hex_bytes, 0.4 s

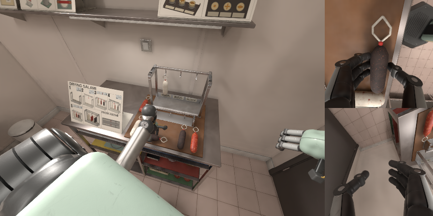R 451 390 191, 27 87 41, -84 1 55, 45, tips 0 -32 145, 23 31 146, 0 31 147, -23 31 146. L -66 698 416, 1 100 -1, -26 -1 -97, 37, tips 0 28 145, 23 -26 146, 0 -26 146, -23 -26 146. Base. Camera 1588, 0 72 69, 100 0 0

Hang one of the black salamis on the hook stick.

800800800800800800A2F8008008008008008008008008008008008008077EE76A80E8097F3D5F8007B17E280082D7FA8008287F880082A7FB800800800
